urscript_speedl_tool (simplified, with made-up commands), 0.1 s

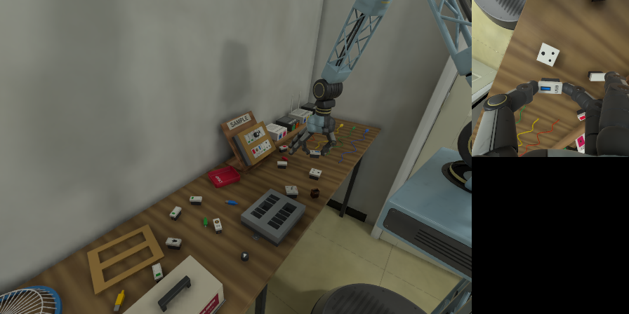R 349 521 883, 0 100 0, -98 0 18, 41, tips 0 -34 176, 30 107 171, 0 31 178, -30 107 170. Camera 1431, -1 53 85, 100 2 0

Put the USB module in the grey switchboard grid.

speedl(in_tool([0.146, 0.088, -0.017, 0.04, 0.03, -1.49]), a=5)
rq_move(213)
set_thumb([0.000, 0.000, 0.000])
set_index([0.000, -0.023, 0.011])
set_middle([0.000, 0.014, 0.003])
set_ring([0.000, -0.025, 0.011])
